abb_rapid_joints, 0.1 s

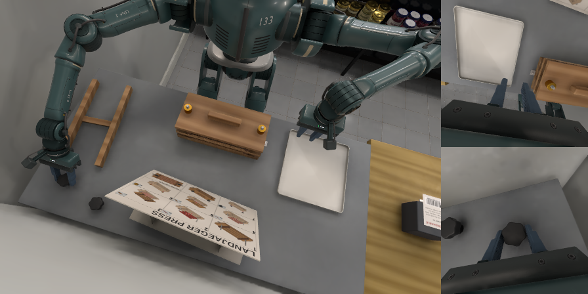R joints 92 52 -118 54 -76 35 5, 654 -502 25, 56 -5 -83, -9 -100 0, 45. L joints 134 58 -121 116 -67 87 44, 388 258 201, 0 0 -100, -12 -99 0, 30. Torso joints 375. Base. Camera 729 18 835, -36 -2 -93, -20 98 6
T_ROB_R: MoveAbsJ [91.7,52.1,-117.8,53.6,-75.7,35.4,5.3], vmax, fine, tool0;
T_ROB_R: g_MoveTo 44.9;
T_ROB_L: MoveAbsJ [134.0,57.8,-121.4,116.2,-67.0,87.0,44.4], vmax, fine, tool0;
T_ROB_L: g_MoveTo 30.4;
Set_torso [374.5];
Set_base [0.0,0.0,0.0];

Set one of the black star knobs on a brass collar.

T_ROB_R: MoveAbsJ [98.0,54.5,-119.7,59.6,-80.1,38.8,11.1], vmax, fine, tool0;
T_ROB_R: g_MoveTo 34.9;
